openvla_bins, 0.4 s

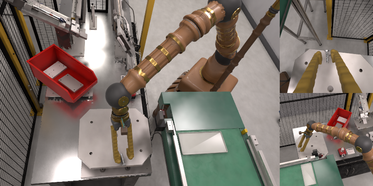R -72 280 952, 2 85 53, -93 21 -30, 34. Camera 1120, 14 -56 -81

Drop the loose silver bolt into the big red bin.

128 131 130 128 129 129 62
